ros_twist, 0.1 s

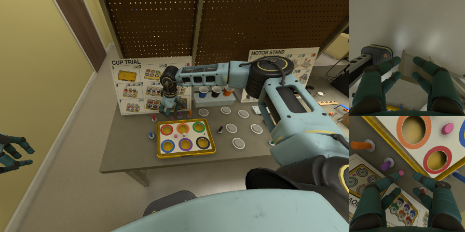R 520 -127 70, 3 3 -100, -55 83 1, 25, tips 19 -21 131, 19 20 131, -19 21 131, -19 -21 131. L 409 420 161, 0 0 -100, 98 17 0, 24, tips 19 20 131, 19 -20 131, -19 -20 131, -19 20 131. Base. Head -18 52. Camera 125 -22 566, 58 -19 -79, -31 -95 0

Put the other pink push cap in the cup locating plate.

right_twist: {linear: {x: 0.042, y: -0.009, z: -0.034}, angular: {x: 0.06, y: -0.07, z: -0.08}}
right_gripper: {position: 0.025}
right_thumb: {thumb_x: 0.000, thumb_y: 0.000, thumb_z: 0.000}
right_index: {index_x: 0.000, index_y: 0.000, index_z: 0.000}
right_middle: {middle_x: 0.000, middle_y: 0.000, middle_z: 0.000}
right_ring: {ring_x: 0.000, ring_y: 0.000, ring_z: 0.000}
left_twist: {linear: {x: 0.000, y: 0.000, z: 0.000}, angular: {x: 0.00, y: 0.00, z: 0.00}}
left_gripper: {position: 0.024}
left_thumb: {thumb_x: 0.000, thumb_y: 0.000, thumb_z: 0.000}
left_index: {index_x: 0.000, index_y: 0.000, index_z: 0.000}
left_middle: {middle_x: 0.000, middle_y: 0.000, middle_z: 0.000}
left_ring: {ring_x: 0.000, ring_y: 0.000, ring_z: 0.000}
cmd_vel: {linear: {x: 0.000, y: 0.000}, angular: {z: 0.00}}
head: {pan: 0.00, tilt: 0.00}
